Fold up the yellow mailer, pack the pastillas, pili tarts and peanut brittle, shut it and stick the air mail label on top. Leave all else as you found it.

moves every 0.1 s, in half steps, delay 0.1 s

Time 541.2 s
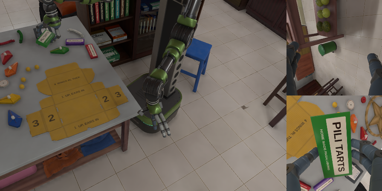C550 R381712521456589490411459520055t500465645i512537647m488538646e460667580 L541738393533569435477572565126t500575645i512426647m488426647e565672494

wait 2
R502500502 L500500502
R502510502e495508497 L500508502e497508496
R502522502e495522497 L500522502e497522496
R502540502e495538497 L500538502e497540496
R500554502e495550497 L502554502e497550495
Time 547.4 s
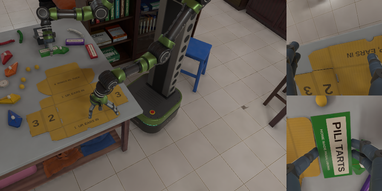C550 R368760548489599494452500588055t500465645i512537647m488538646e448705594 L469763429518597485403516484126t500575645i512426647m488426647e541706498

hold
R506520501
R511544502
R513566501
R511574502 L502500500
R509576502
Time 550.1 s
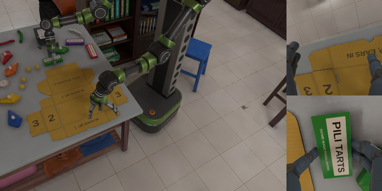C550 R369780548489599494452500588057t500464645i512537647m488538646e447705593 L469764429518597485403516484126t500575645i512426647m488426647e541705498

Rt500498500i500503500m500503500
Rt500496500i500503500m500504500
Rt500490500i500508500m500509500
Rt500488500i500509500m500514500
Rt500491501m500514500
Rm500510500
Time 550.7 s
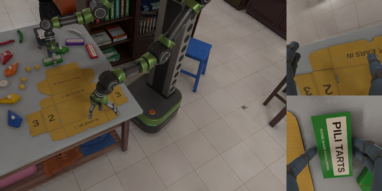C550 R370780548489599494452500588075t500454645i512545647m488547646e447705593 L469764429518597485403516484126t500575645i512426647m488426647e541705498

Rm500506500
hold
Rm500501500
R502480502m500497500
R502456502m500495500
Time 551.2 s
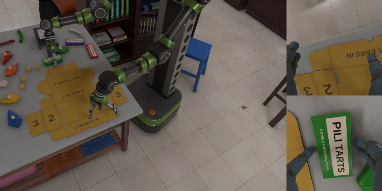C550 R369780548490599494452500588086t500450646i512548647m488556646e447705593 L469764429518597485403516484126t500575645i512426647m488426647e541706498

R502430502m500494500
R504414501m500495500
R504408501
R504406501
R502422500
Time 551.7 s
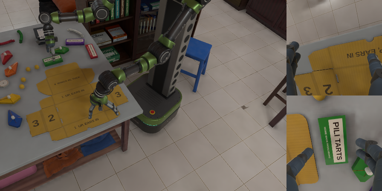C550 R370767548489599494452500588083t500450646i512548647m488550646e449706594 L469763429518597485403516484126t500575645i512426647m488426647e541706498

R502448500
hold
hold
hold
hold
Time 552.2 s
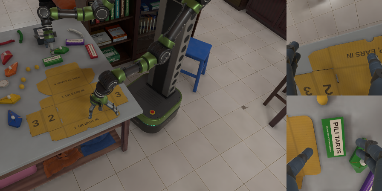C550 R370759548489599494452500588082t500450646i512548647m488550646e449706594 L469764429518597485403516484126t500575645i512426647m488426647e541705498

hold
Lt500502499i500498499m500498499
Lt500510495i500490495m500490495
Lt500520488i500480489m500480489
Lt500523484i500476485m500476485
Lt500518486i500481486m500481486
hold
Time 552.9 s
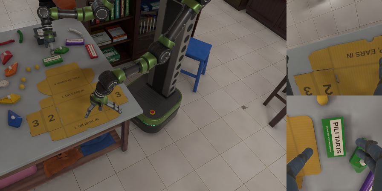C550 R370759548489599494452500588082t500450646i512548647m488550646e449706594 L469764429518597485403516484126t500596632i512405635m488405635e541706498

hold
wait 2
Rt500496500i500505500m500503500 Li500499499m500499499
Rt500482498i500519498m500518499
Rt500464491i500535492m500534493
Rt500457484i500545484m500544484
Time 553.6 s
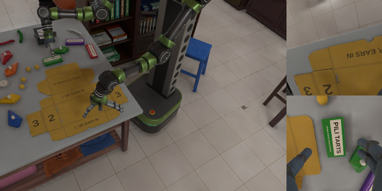C550 R370759548489599494452500588095t500443646i512555647m488555647e449706594 L469764429518597485403516484126t500602627i512399629m488399629e541706498

Ri500532485
Rt500481488i500520488m500520488
Ri500508494
hold
Rt500499499
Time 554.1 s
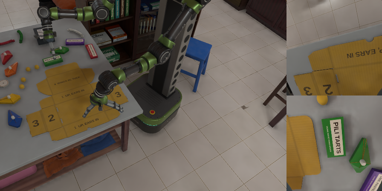C550 R370759548489599494452500588126t500397627i512602629m488602629e449706594 L469764429518597485403516484126t500602627i512399629m488399629e541706498

R515500474502502500500 L482490504498500509500
R535506433504506501500 L451476508496500519500
R554506395507508503500 L455482507
R567504372505512503500 L489500498499500504500
R576500364501512504500 L529534494502500491500
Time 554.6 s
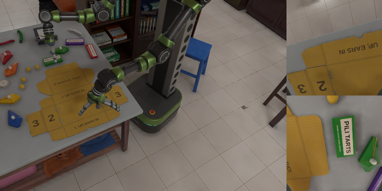C550 R374760539489599497454498589126t500397627i512602629m488602629e452707591 L463761430511598484402509483126t500602627i512399629m488399629e540705498

R582498363498514502500 L550562496503500485500
R587498366497514505500 L545584501
R591498369499514506500 L531594502
R602506379504514509500 L517580503
R613516393511512512500 L509552502
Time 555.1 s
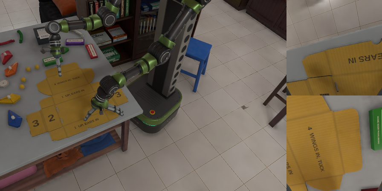C550 R389760513486599498462496593126t500397627i512602629m488602629e460710582 L469774429518597485403515483126t500602627i512399629m488399629e541706498

R612536418515510513500
R597558447517508511500 L502508502500500500500
R570580473
R541594490507502505500
R520584498
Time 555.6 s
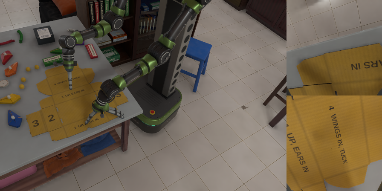C550 R407770500480598508469486594126t500397627i512602629m488602629e471713576 L470779429518597485403516483126t500602627i512399629m488399629e541705497

R509556502
hold
R502508502
hold
hold
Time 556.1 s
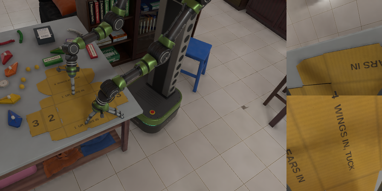C550 R409779500479597509469484594126t500397627i512602629m488602629e473713576 L470779429518597485403516483126t500602627i512399629m488399629e541705497

hold
hold
L500498502
R500498502 L498498502
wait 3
R500506502 L500506502
R500516502 L502514502
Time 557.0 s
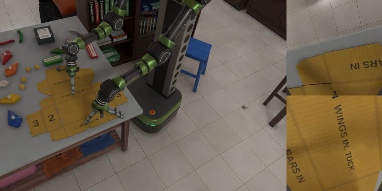C550 R408779500479597509469484594126t500397627i512602629m488602629e472713576 L469779429518597485403516483126t500602627i512399629m488399629e540705497

R500522502 L502520502
R500524502 L502522502
L503518504
R502514502
R502512502 Lt500501499
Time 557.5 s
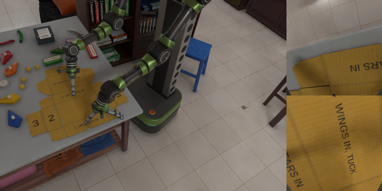C550 R408781500479597508469485594126t500397626i512602629m488602629e472713576 L469781429517597485402514483126t500602627i512399629m488399629e540704497

hold
Lt500501499
hold
R506508501 L504510501
R532506497506494501500t500501501 L515508493500498492500
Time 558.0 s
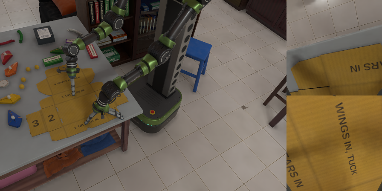C550 R408782500479598506469487594126t500397626i512602629m488602629e472713576 L469782429515598485402512483126t500603627i512399629m488399629e541705497

R564506493506490501500 L527506482502494491500
R591506494506484501500 L536504476502492491500t500501499
R607506494506480501500 L540504477503492493500
R611504502506478501500 L540504484501492494500
R614504507506478501500t500503503 L535506493
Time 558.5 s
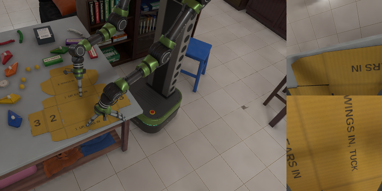C550 R420782499479598505462487592126t500396625i512602629m488602629e478716579 L473782426516598485403513481126t500604626i512399629m488399629e542705496

R612506516506478501500 L529506504t500499501
R611506522504478501500 L524506517
R608506531504480501500t500504503 L517506531501502494500
R606506539504480501500 L512504547501506494500t500497502
R600506551504480501500t500504503 L503504563501510496500
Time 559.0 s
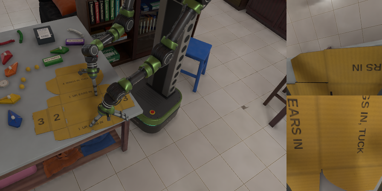C550 R442782502478598502450487586126t500397627i512602629m488602629e491722590 L477782428517597485403513479126t500604626i512399629m488399629e546709499

R594506560506482501500 L496506578503512495500t500497502
R586508570506482501500 L490508590503516495500
R577508576507484503500 L486508599503518493500t500501499
R565508578507486503500t500501500 L481510606501520494500
R555508580t500500499 L480508608501522494500
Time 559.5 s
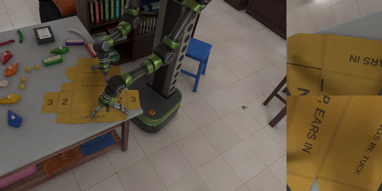C550 R456782512478598500442487581126t500399628i512602629m488602629e498725601 L475782442515598484402513487126t500601628i512399629m488399629e550714507

R546508582507492503500 L476508609501522494500t500502499
R538508584t500497498 L476508609503522493500
R532508583507494503500t500496497 L473506608503524493500
R527508580 L474506601503522493500
R518506559t500499500 L481506577501518496500
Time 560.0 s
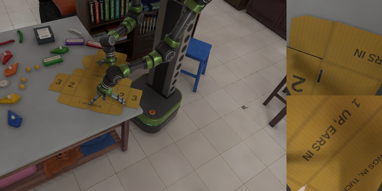C550 R464782526478598499439487579126t500396626i512602629m488602629e506726615 L470782461513597482401514500126t500606624i512399629m488399629e553718516

L490506549t500497502
hold
R504502507t500504503 Lt500495503
R503502504504498501500
Rt500505505 Lt500498501
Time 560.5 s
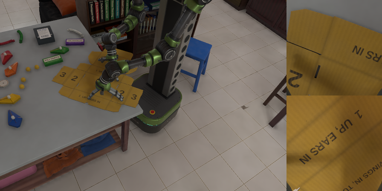C550 R465782532478597500439486578126t500394624i512602629m488602629e510726621 L467782468511598481401513506126t500601628i512399629m488399629e554719519

Rt500504503
Rt500504503 Lt500501498
Rt500505504 Lt500502498
hold
Rt500503502 Lt500503497
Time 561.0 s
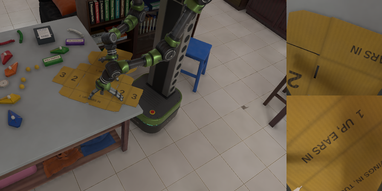C550 R466782532478598499438487577126t500397627i512602629m488602629e510726621 L467782469511598481401512506126t500601628i512399629m488399629e554719519

Lt500503497
R501506504 L507508503t500503497
R507506493 Lt500504496
R516508480 L505508505
R524508468t500501500
R529508461t500499499 L506508507t500504496
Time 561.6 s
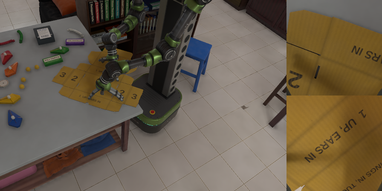C550 R467782530479598498438488577126t500401630i512602629m488602629e509726620 L467782469511598481401512506126t500602628i512399629m488399629e554719519

R530508457t500497498
R532508457t500496497 L505508505t500504496
R532508457t500496497 L505508505
R532506457 L505506505
R532506457 L506506507
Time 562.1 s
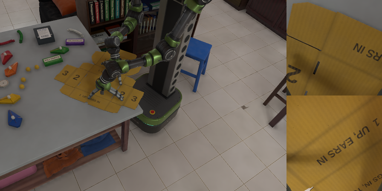C550 R472782522479598499438487577126t500397626i512602629m488602629e506726617 L467782469511598481401513506126t500603627i512399629m488399629e554719520

R532504457
R532504457 L504508507
R531504461
R525504470t500502501 Lt500504496
L505508505
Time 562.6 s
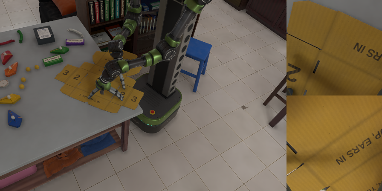C550 R478782514478598499438487577126t500396626i512602629m488602629e504726610 L467782470511598481401513506126t500603627i512399629m488399629e554719520

Rt500501501
Lt500503497
hold
Rt500500499 Lt500502498
R502504498
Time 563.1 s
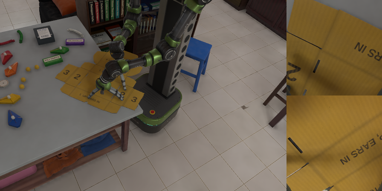C550 R479782513479598499438487578126t500397627i512602629m488602629e504726610 L467782470512598481401513506126t500605625i512399629m488399629e554719520

R505506487
R507506474 Lt500501499
R508508462t500497497 L503504504t500500499
R509508455t500495496 L505504503t500499500
R510508451 Lt500499500
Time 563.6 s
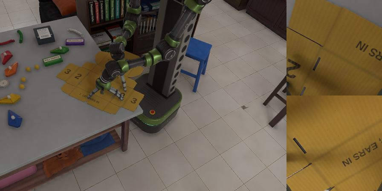C550 R480782508479598499438488577126t500399628i512602629m488602629e503726605 L467782470512598481401513506126t500603627i512399629m488399629e554719520

R512506450t500495496
R512504449
R513504452t500499499 L509508502t500503497
R509502463t500502502
Lt500503497
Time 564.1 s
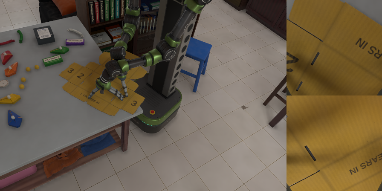C550 R482782499478598500438486577126t500393623i512602629m488602629e501725598 L467782470511598481401513506126t500602627i512399629m488399629e554719520

Rt500503503 Lt500503497
Rt500504503 L507508503
hold
Rt500504503
hold
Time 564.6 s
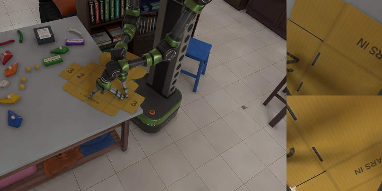C550 R483782497479598499438487577126t500397627i512602629m488602629e501725596 L468782470512598481401513506126t500604626i512399629m488399629e555720520

hold
R492480510505504503500 L510482498501504494500
R481460518505508503500 L518460488501508494500
R453454538505520503500 L539452461501520494500
R428462558503532504500t500498499 L560458434499534494500t500501499
R408476576503540504500t500497498 L578470414499544496500t500501499
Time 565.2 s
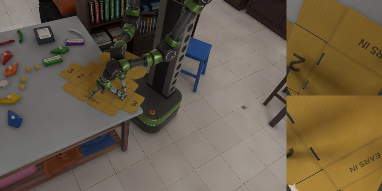C550 R480778499478598501440486579126t500400629i512602629m488602629e501725597 L470778468513597481402515510126t500602627i512399629m488399629e555720520

R395486585503546504500 L588480402499548496500
R392488588500548502500 L590484400502550498500
R388490589500548502500 L591486397502550498500
R388490591500548502500 L590488400502552498500
R388490591502548502500 L584494405502548498500
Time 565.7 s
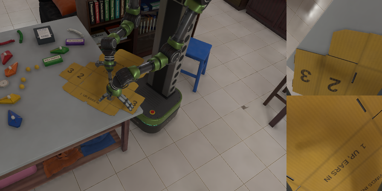C550 R461775514479597508465485592126t500397627i512602629m488602629e501726605 L485774450509597478409517538126t500602627i512399629m488399629e560720514

R390492590503546504500 L568516425500538498500
R390490590503546504500 L548538447500526498500
R388490591501546504500 L527540472
R388490591500548502500
R388490591500548502500
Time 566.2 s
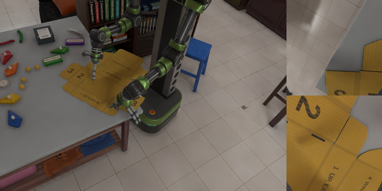C550 R440773531481597515495484599126t500397627i512602629m488602629e501726608 L497777437505597477421517559126t500602627i512399629m488399629e562718507

R388490589502548502500
R390492588503548504500
R395498585503546504500 L502500502
R416520568501536504500
R443540549500524502500
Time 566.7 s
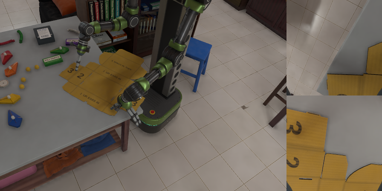C550 R416772549487597521529483594126t500397627i512602629m488602629e496726606 L498779436505597477422518560126t500602627i512399629m488399629e562718507

R469542529
R486528513
hold
hold
hold
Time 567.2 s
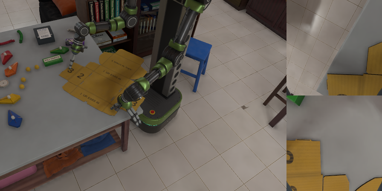C550 R411777553488597522536483592126t500397627i512602629m488602629e495726606 L498779436505597477422518560126t500602627i512399629m488399629e562718507

hold
R502510500 L500506500500500502500
R502520498498498498500 L500514500501500504500
R503530495 L500522500501498504500
R503532495496498499500 L500524500499498506500
R502524498
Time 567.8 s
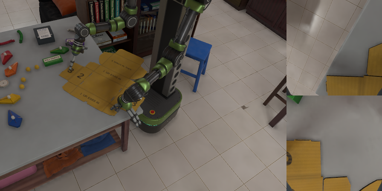C550 R411781553489597522535484592126t500397627i512602629m488602629e495725606 L498781436503597477421516559126t500602627i512399629m488399629e562718507

R502516500
L500512500
L500510500
R502508500
hold
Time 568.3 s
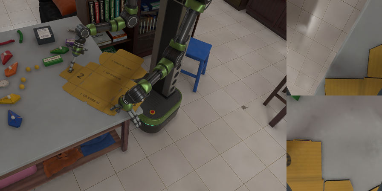C550 R411782553488597519535487593126t500396626i512602629m488602629e496726606 L498782436500598478421513559126t500603627i512399629m488399629e563718507

R504506501t500502501
R514508509 L495506495
R526508517 L491504488497498495500
R538510527 L486504482
R545510531507498496500 L486504480
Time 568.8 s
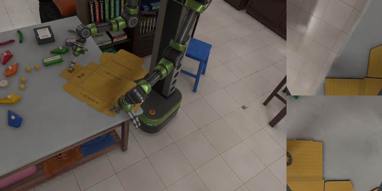C550 R412782553487598518536488593126t500398627i512602629m488602629e497726607 L497782434499598478421513559126t500603627i512399629m488399629e562718506

R550510533507496496500 L483504479497496495500
R552510532 L483504479
R552510532t500499499 L481504479
R549510529507496494500 L484504481
R537510523t500499499 L487506488
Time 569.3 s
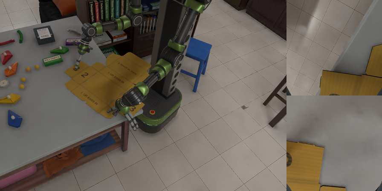C550 R420782558487598518535488593126t500397627i512602629m488602629e505726612 L494782430500598478420513559126t500603627i512399629m488399629e559715501

hold
R514508509507496496500
hold
hold
hold
R505480503 L502474502
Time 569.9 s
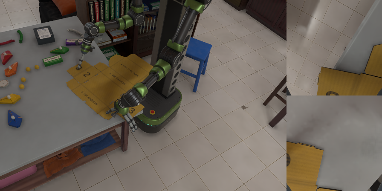C550 R423782560487598518534488593126t500397626i512602629m488602629e508726615 L492782429500598478420513558126t500603627i512399629m488399629e558714499

R502450500 L507444505495500497500
R501416496502496498500 L521418512489506504500
R501390487491496498500 L540406524481512516500
R509376484483496497500 L558410535475518526500
R516376476476494495500 L572416542470522531500
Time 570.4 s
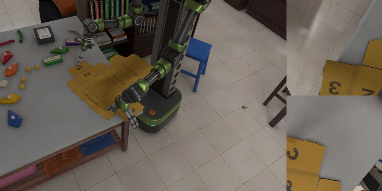C550 R423773559488598518533487594126t500398628i512602629m488602629e508726614 L494773430498597474421514560126t500602627i512399629m488399629e561717504

R518400459475492489500 L580428549467526529500
R516434439476492483500 L584440552465528528500
R496480419484494481500 L587452557464530524500
R470516406490500484500 L590458561461530520500
R450538398498506488500 L593464564460532514500
